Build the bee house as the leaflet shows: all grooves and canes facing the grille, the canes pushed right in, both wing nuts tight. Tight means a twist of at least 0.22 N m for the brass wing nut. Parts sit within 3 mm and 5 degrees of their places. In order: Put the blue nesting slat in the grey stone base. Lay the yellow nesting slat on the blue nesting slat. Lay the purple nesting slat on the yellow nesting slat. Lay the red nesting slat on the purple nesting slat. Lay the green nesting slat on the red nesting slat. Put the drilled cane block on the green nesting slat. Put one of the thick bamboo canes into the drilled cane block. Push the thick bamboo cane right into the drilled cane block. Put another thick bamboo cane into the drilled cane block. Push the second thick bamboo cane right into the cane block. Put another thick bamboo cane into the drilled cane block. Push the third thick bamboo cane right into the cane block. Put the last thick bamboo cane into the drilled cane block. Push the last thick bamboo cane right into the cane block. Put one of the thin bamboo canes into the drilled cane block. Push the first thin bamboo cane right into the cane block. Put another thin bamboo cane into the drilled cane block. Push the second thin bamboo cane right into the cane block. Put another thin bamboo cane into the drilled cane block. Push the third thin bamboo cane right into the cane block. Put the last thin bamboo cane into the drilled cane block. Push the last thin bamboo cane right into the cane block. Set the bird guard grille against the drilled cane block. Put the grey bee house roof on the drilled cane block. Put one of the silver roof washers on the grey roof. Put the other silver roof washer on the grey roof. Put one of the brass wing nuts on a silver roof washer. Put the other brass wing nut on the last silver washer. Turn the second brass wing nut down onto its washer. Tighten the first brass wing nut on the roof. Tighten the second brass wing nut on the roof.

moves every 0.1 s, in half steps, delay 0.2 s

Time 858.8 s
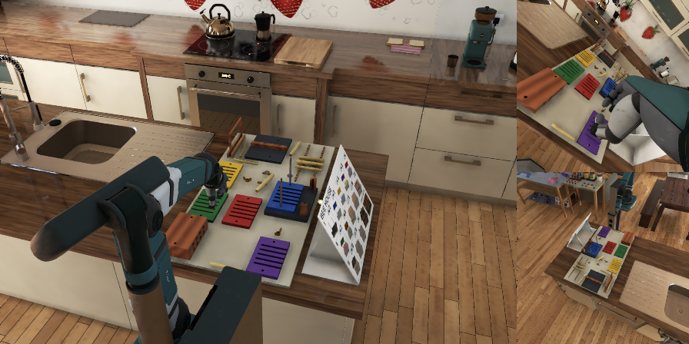C536 R464731527497600497530504595009t518530606i518564607m507544574e439647420

R500606502
R500606500
R500606500
R500606500
R500604500
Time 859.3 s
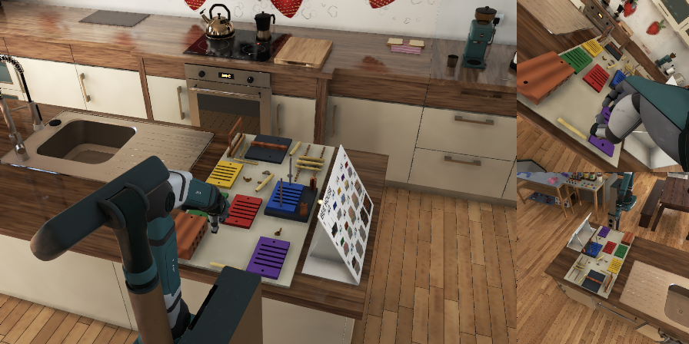C536 R464758528497600497530504595010t518530606i518564607m507544574e443648435

R500604500
R500596500
R498584500
R498560500
R500536500
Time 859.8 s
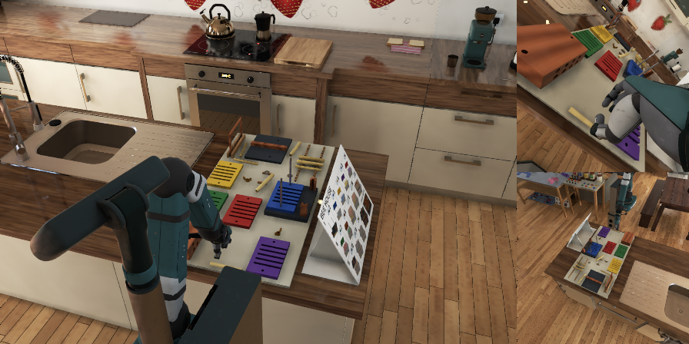C536 R464786528496600497530504595010t518530606i518564607m507544574e449655460

R500516498
hold
R500500500
hold
hold
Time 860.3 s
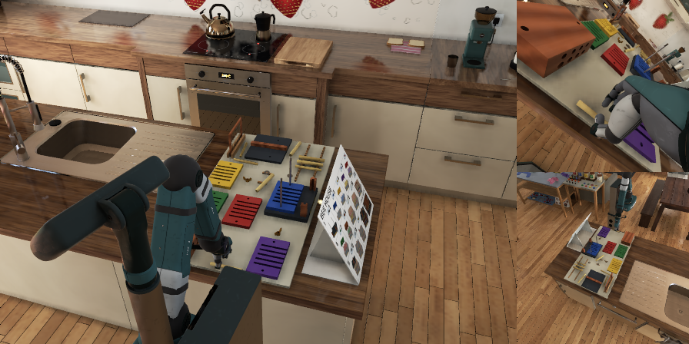C536 R464795528497600497530504595010t518530606i518564607m507544574e452660469

hold
R500508500
R500518502502500500500
R500526502
R500526502
R500524500
R500518500
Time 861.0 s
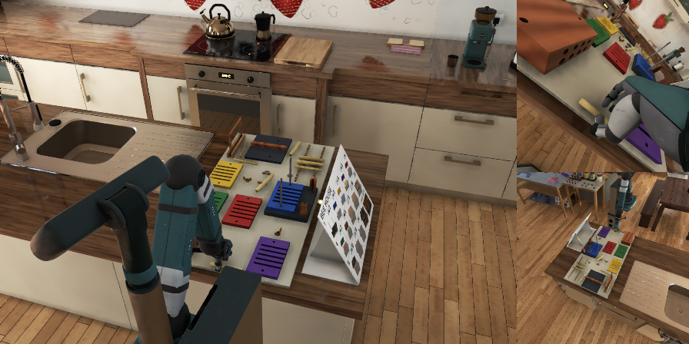C536 R464798528497600498530503595010t518530606i518564607m507544574e453662472

hold
R500502500
hold
hold
hold
hold
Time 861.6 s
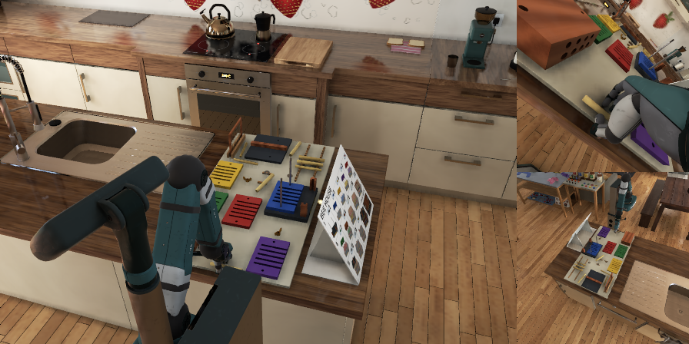C536 R464802528497600498530503595010t518530606i518564607m507544574e454665476

hold
R500502500
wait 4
Rt500505500i500495500
hold
Ri501495500
Ri501495500
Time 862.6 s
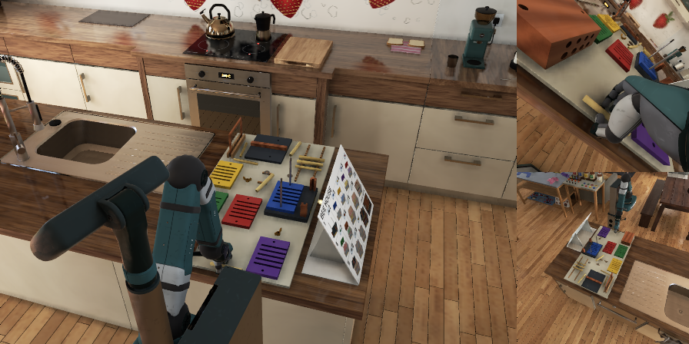C536 R464802528497600498530503595008t518530606i518563608m507544574e454665476

Rt500501500i501495500
Rt500498500i500500499
Rt500500499i500499499m500500499
R500502498t500503498i500497498m500500497
hold
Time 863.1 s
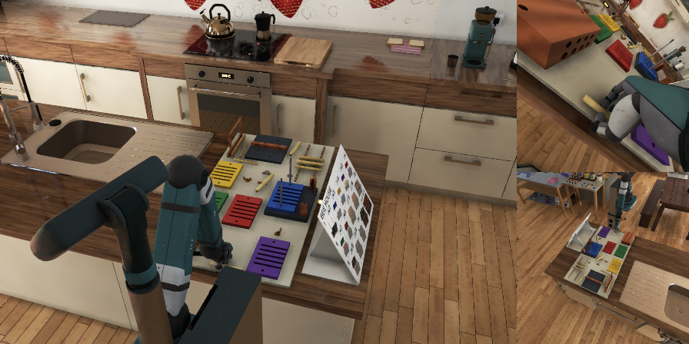C536 R464802528497600498530503595002t518533606i519557608m507543574e454665476

Rt501505498i501496498m500500497
Ri501496499m500500497
Rm500500497
R500502500m500500497
Ri500496498m500500497
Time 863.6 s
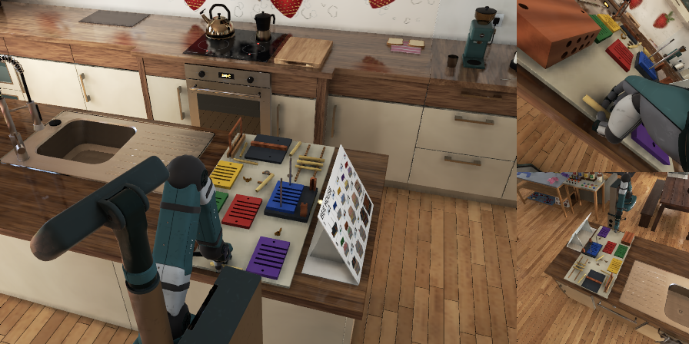C536 R464803528497600498530503595000t518535605i519557607m507544570e454665476

Rm500500497
hold
Rm500500497
R500500500
hold
Rm500501499
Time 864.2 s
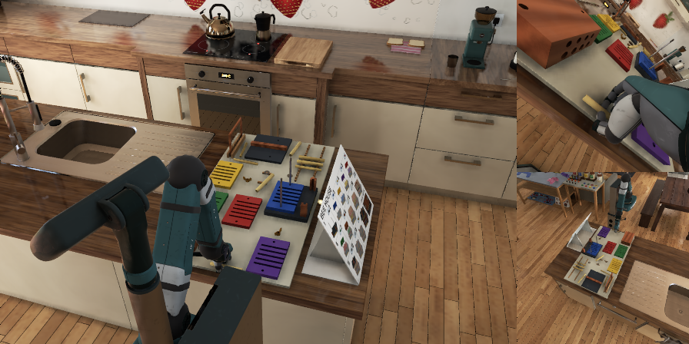C536 R464803528497600498530503595000t518535605i519556607m507544565e454665476

hold
R500496500
R500490500
R500484500
R500480500
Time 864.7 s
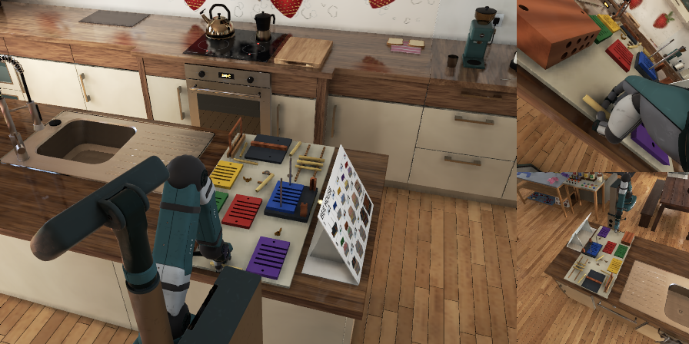C536 R464802528497600498530503595001t518535605i519556607m507545563e454665476

R502484500
hold
hold
hold
R503490508
R506478519
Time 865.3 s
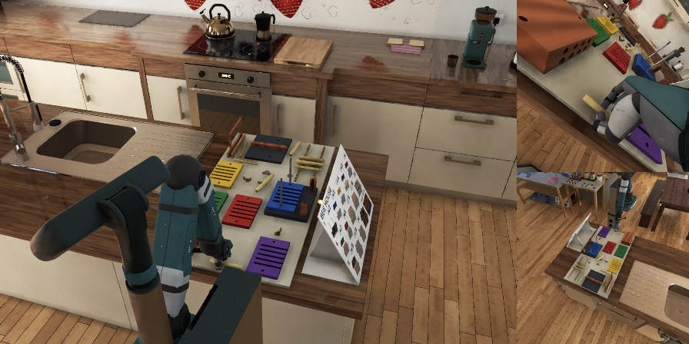C536 R464799528497600498530503595001t518535606i519556607m507545563e453662472

R513460538
R519446553500502500500
R523432566
R525424570
R525422572502500498500
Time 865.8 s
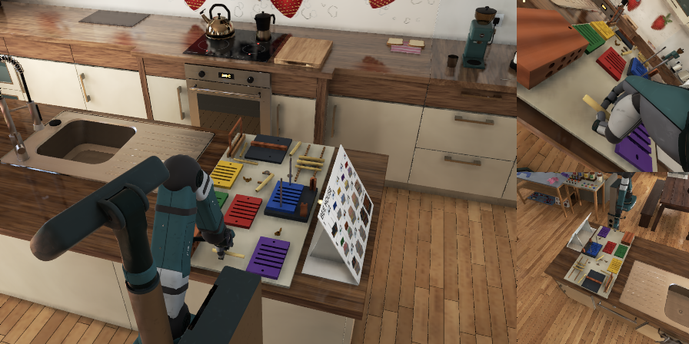C536 R466791536497600498530503595001t518535606i519556607m507545563e452660469

R525422572
R526422574
R526422574
R526422574502500498500
R525424572
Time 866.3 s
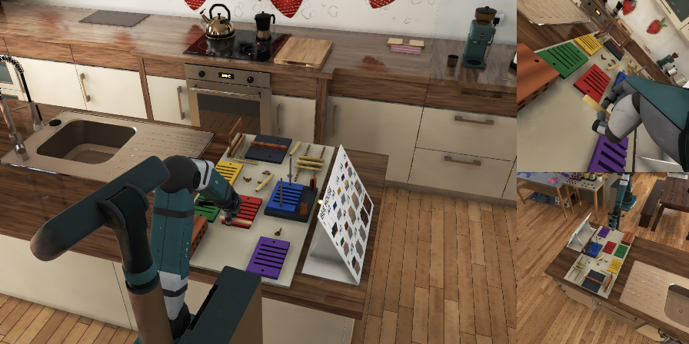C536 R473770555497600499531502595001t518535606i519556607m507545563e451657465

R525422572
R526422574502502500500
R526424574
R524424574502500498500
R525422572
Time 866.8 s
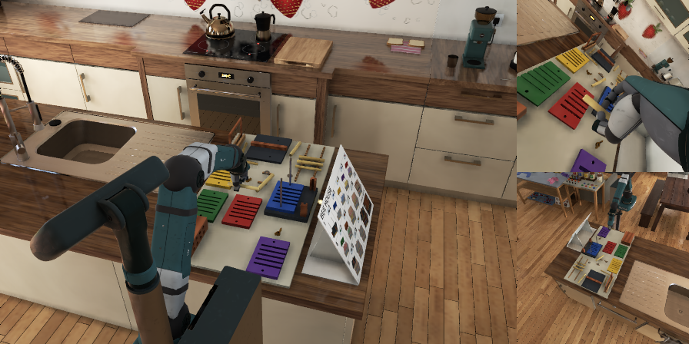C536 R480749575498600500531501595001t518535606i519556607m507545563e453660469

R525424572
R525428568
R522436561
R514452544504500499500
R508470527
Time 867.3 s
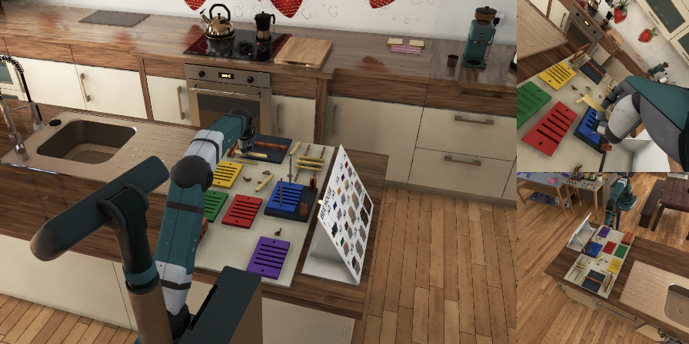C536 R486731593498600500531501595001t518535606i519556607m507545563e457670481

R504484513
hold
hold
hold
hold
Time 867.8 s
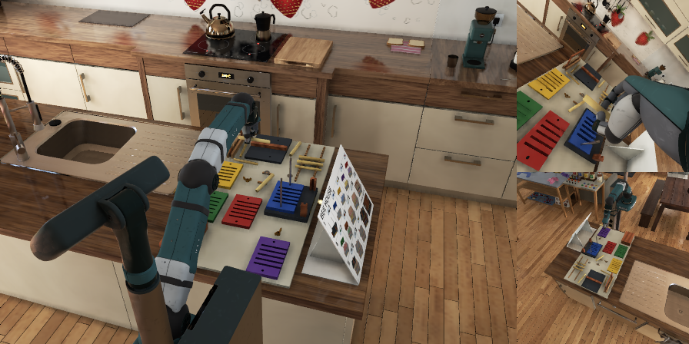C536 R489722601499600501531499595001t518535606i519556607m507545563e459677487

B496500501
B488500502
B479500504
B470500507
B462500509
